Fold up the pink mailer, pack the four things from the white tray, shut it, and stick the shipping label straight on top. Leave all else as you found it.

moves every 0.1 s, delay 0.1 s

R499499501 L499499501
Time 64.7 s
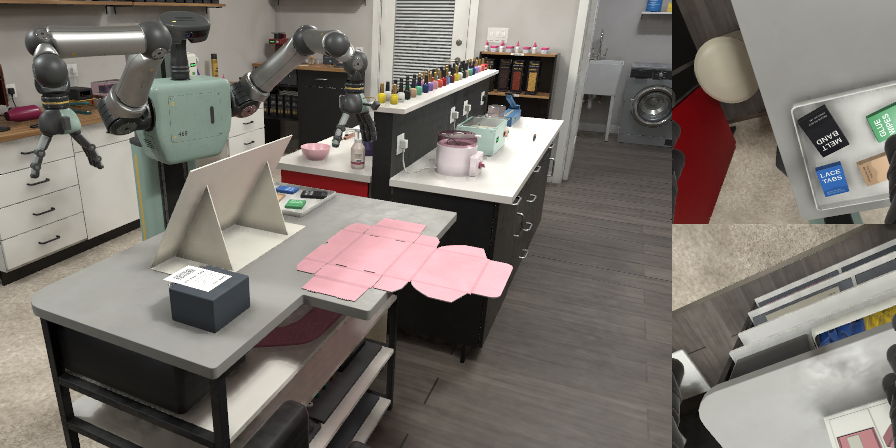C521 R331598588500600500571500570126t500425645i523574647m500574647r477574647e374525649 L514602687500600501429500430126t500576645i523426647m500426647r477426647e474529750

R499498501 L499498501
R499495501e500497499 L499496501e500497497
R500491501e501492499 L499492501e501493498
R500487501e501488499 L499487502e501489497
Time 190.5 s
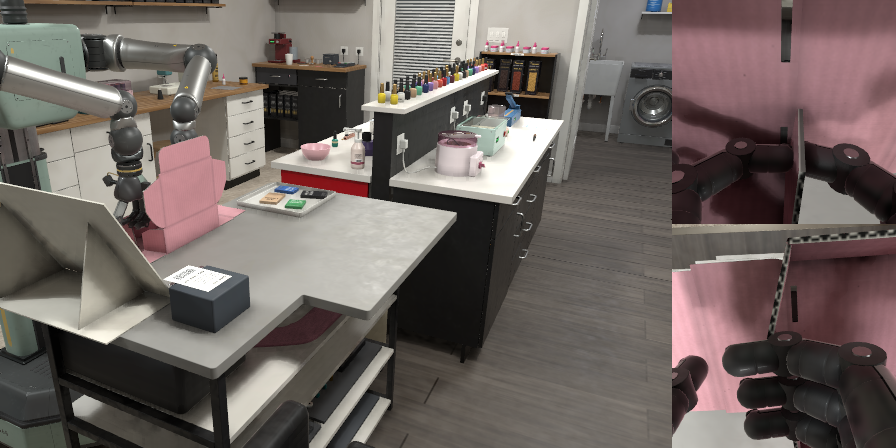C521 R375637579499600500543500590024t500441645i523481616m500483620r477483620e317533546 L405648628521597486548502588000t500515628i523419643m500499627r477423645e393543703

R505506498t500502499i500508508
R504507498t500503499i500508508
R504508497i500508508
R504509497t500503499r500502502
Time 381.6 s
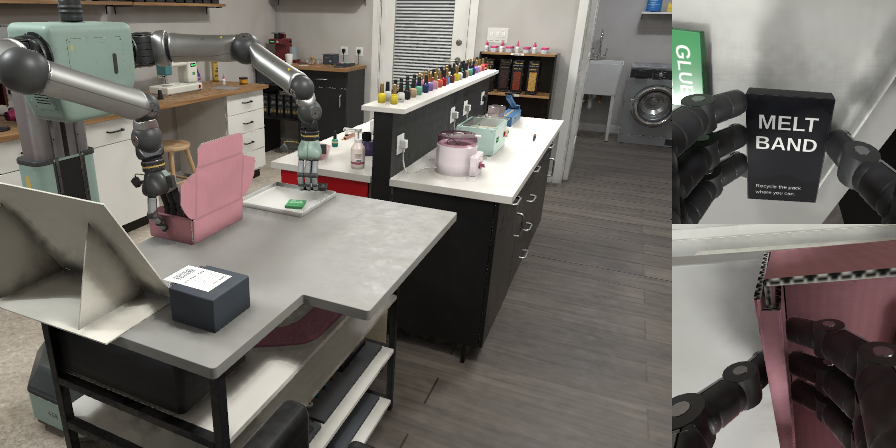C521 R388640597515599492545500589004t500487645i523509647m500509646r477509646e333536554 L479640690500600500514500599048t500535645i523469647m500470646r477470647e424535731

hold
L479491502500502500500r500506498
L459483504500503500500
L451479506500504499500e495479539
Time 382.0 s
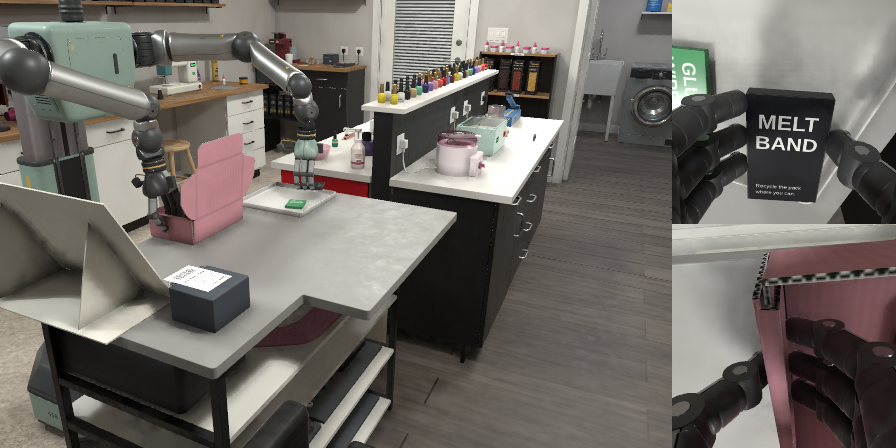C521 R388640596515599492545500589004t500487645i523509647m500509646r477509646e333536554 L471636691500600500516500599048t500535645i523469646m500470646r477470646e423532740

L451480506500505500500
L451480505500505501500
L453482501500504501500
L455487489501504501500
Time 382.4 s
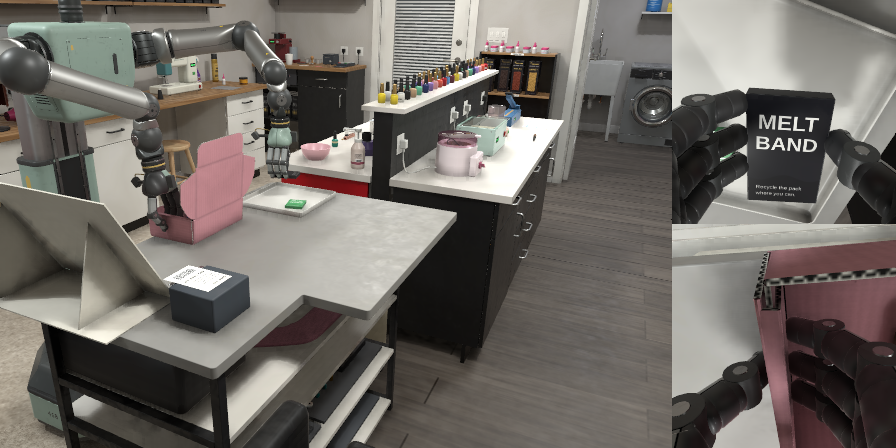C521 R388640597515599492545500589004t500487645i523509647m500509646r477509646e333536554 L450628693501600500523500597048t500535645i523469646m500470646r477470646e420525753

L458493474501505501500
L458496465500505500500e505496475
L458497462500505500500
L459497462500504500500
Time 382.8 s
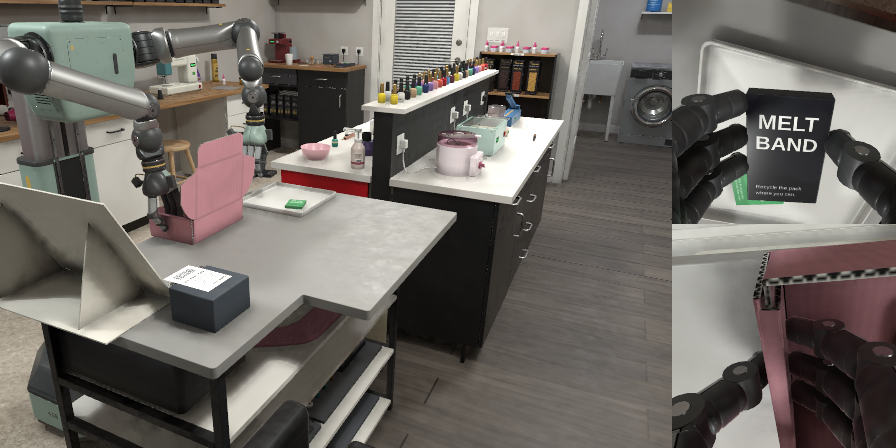C521 R388640596515599492545500589004t500487645i523509647m500509646r477509646e334536554 L433626679501600500530500595048t500535645i523469646m500470646r477470646e421524746

L458498462500504501500
L459498463500504501500e503500462
L460498463500505500500e501498460
L466498459500505500500e498501453
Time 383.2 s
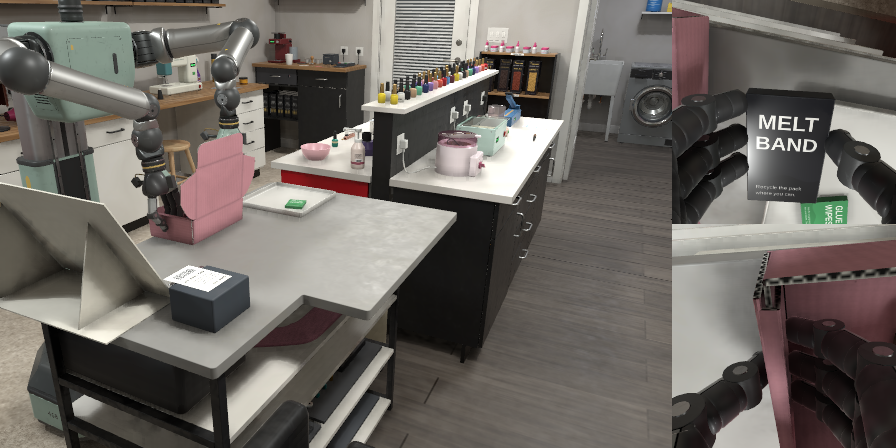C521 R388640597515599492545500589004t500487645i523509647m500509646r477509646e334536554 L413625661501600500537499593048t500535645i523470646m500470646r477470646e423523729

L472499454500504501500e496503451
L477500451499503501500e492503449
L480502450499503500500
L483506452500503500500
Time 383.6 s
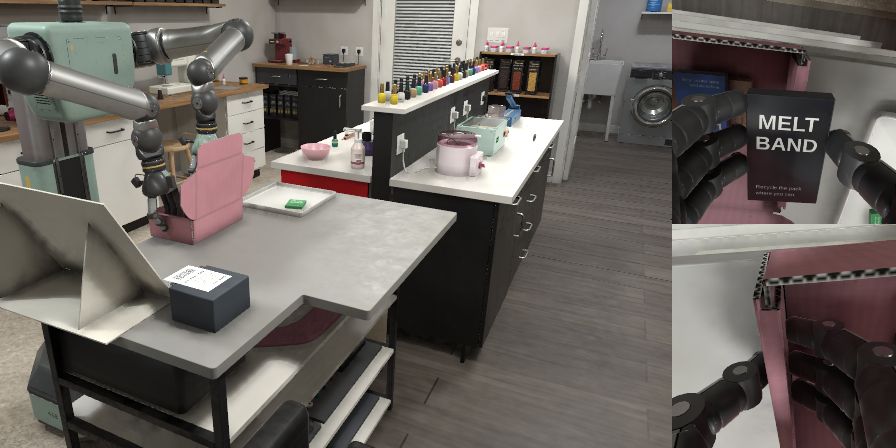C521 R388640596515599492545500589004t500487645i523509647m500509646r477509646e334536554 L404626639500600500542500591048t500535645i523469646m500470646r477470646e419524708

L487512457500503500500
L492524471
L496534484
L499531494
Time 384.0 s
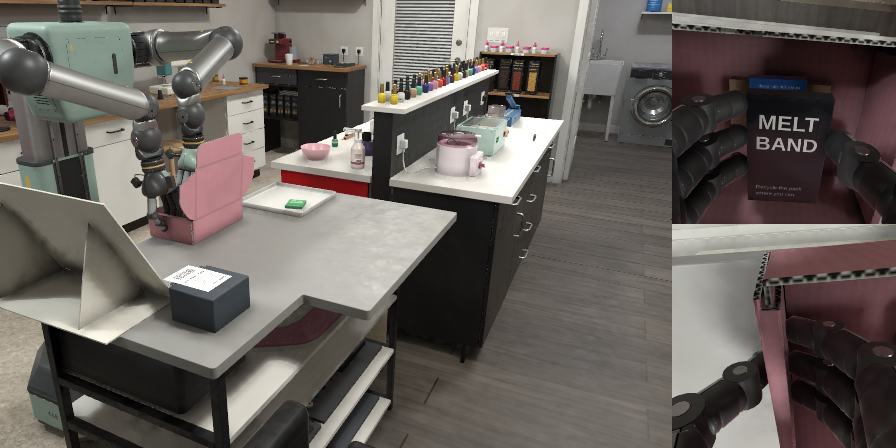C521 R388640596515599492545500589004t500487645i523509647m500509646r477509646e333536554 L401636628500600501543499590048t500535645i523470646m500470646r477470646e414532692

Rt500520490i500490495 L500521499
L500510501
L499502501
hold
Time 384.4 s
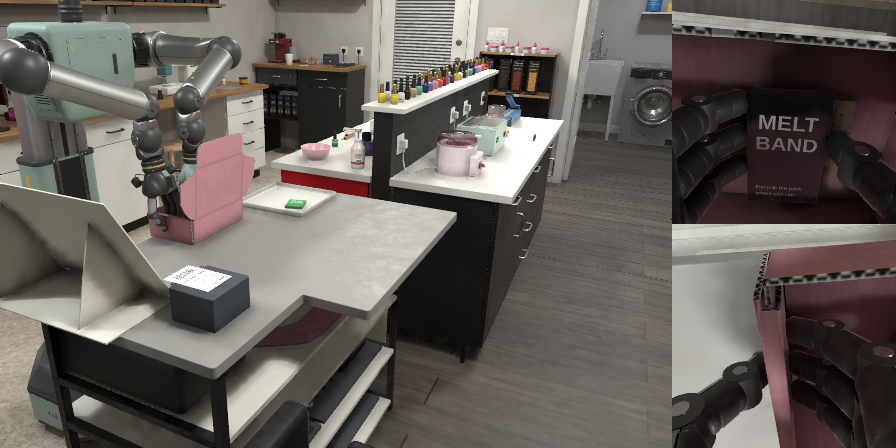C521 R388640596515599492545500589004t500487645i523509646m500509646r477509646e333536554 L401642627500600500543500590048t500535645i523470646m500470646r477470646e414536691

Lm500505499r500505499
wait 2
L500499502
hold
L500499502
hold
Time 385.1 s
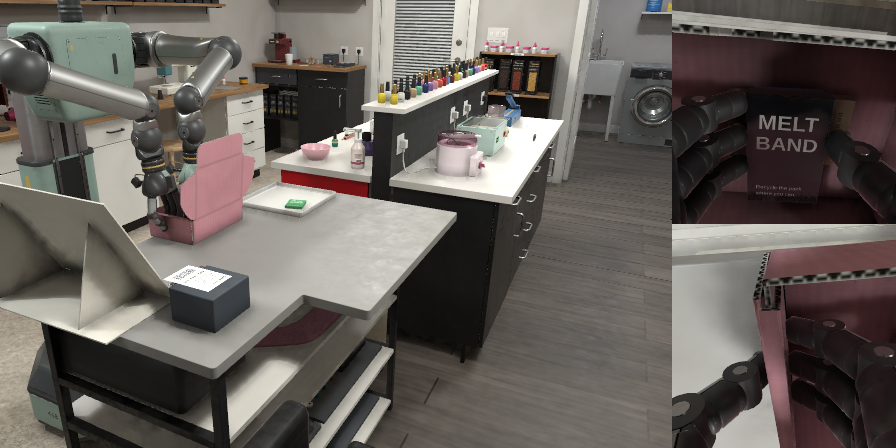C521 R388640596515599492545500589004t500487645i523509646m500509646r477509646e333536554 L401642627500600500543500590048t500535645i523470646m500470646r477470646e414536692

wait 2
Lt500495500i500502500m500502500r500502500
Lt500500499i500501500m500501500r500501500
Lt500501500i500499500m500499500r500499500
Li500499500
Lt500501500i500498500m500498500r500499500
Li500498500r500498500
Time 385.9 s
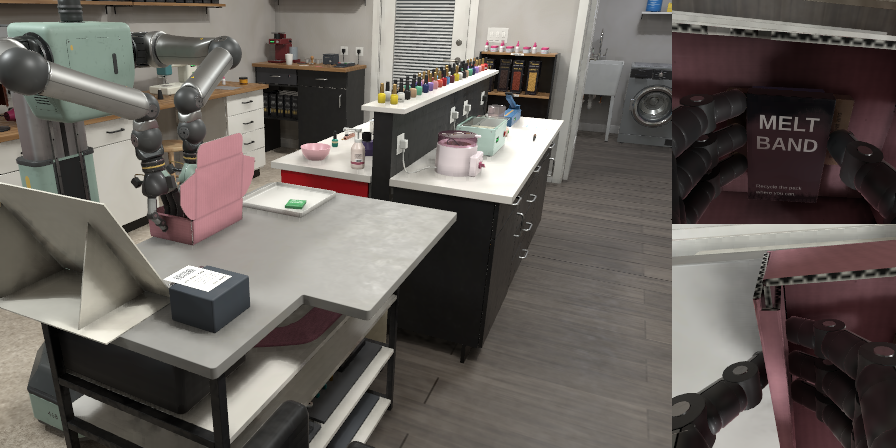C521 R388640596515599492545500589004t500487645i523509646m500509646r477509646e333536554 L401642627500600500543500590051t500537645i523468647m500468646r477469647e414536692

Lt500505500i500495500m500495500r500495500
Lt500508500i500491500m500491500r500490500
Lt500506500m500491500
Lt500503500
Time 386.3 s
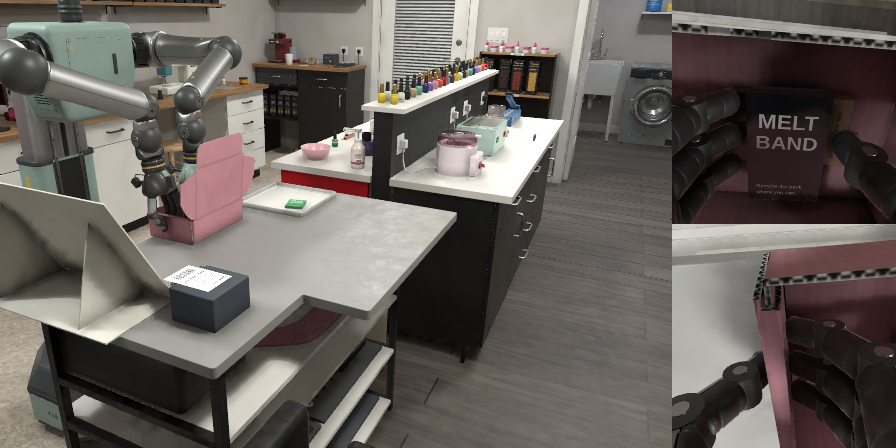C521 R388640596515599492545500589004t500487645i523509646m500509646r477509646e333536554 L401642627500600500543500590064t500543645i523461647m500461646r477461647e414536692

hold
hold
L500492502i500499500e500492500
L500478503
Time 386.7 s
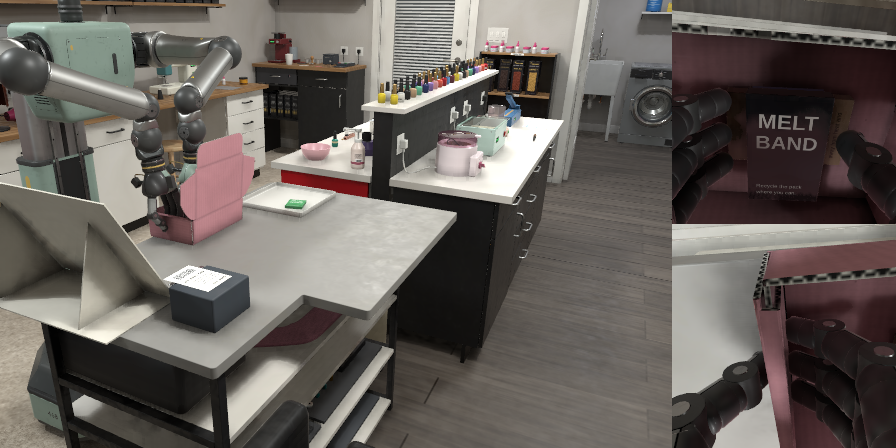C521 R388640596515599492545500589004t500487645i523509646m500509646r477509646e333536554 L401641627500600500543500590067t500543645i523459647m500459646r477459646e414535692

L501466509
L503462519
L507469531
L511483542
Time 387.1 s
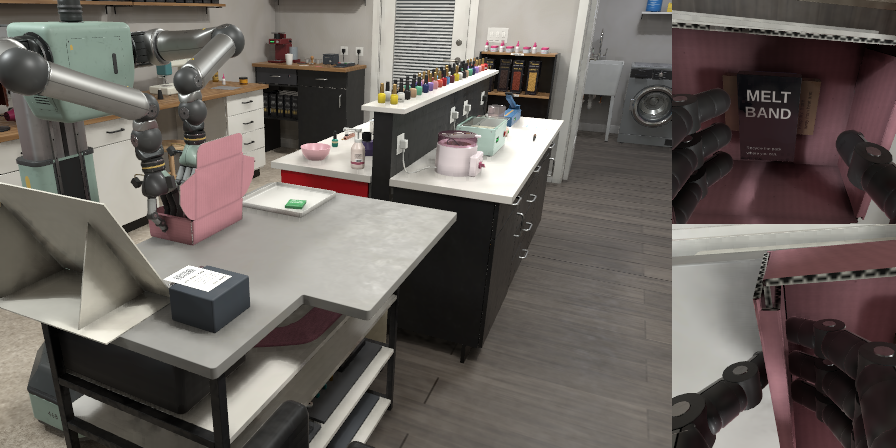C521 R388640596515599492545500589004t500487645i523509646m500509646r477509646e333536554 L403626635500600500543500590067t500543645i523459647m500459646r477459646e417526701

L514494548e512493544
L515498550500500500500e510494547
L515499546500502500500e507496544
L516500539500506500500
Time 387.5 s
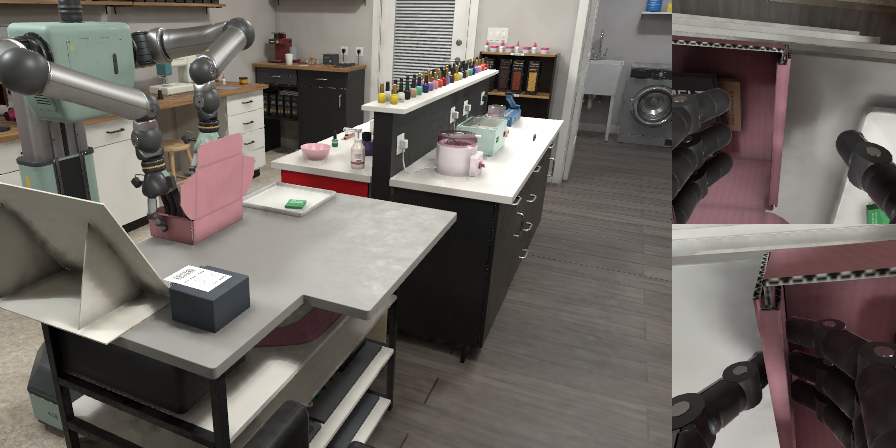C521 R388640596515599492545500589004t500487645i523509646m500509646r477509646e333536554 L410625655500600500544500590067t500543645i523459647m500459646r477459646e422523721

L519499528501511500500
L521499520501515500500
L522499516500517500500
L521500514500518500500
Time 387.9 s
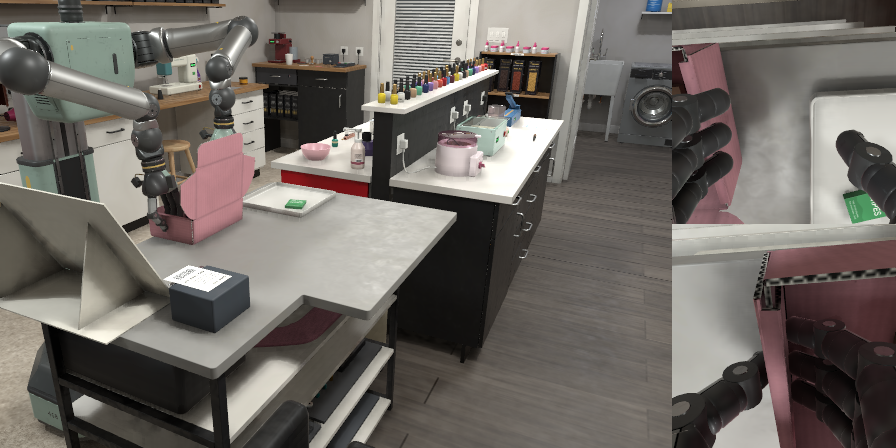C521 R388640596515599492545500589004t500487645i523509646m500509646r477509646e333536554 L419625665500600500562500578067t500543645i523459647m500459646r477459646e422522732

L521499514500518499500
L521499515500518499500
L521499515500518500500
L521499515501517500500e499496508
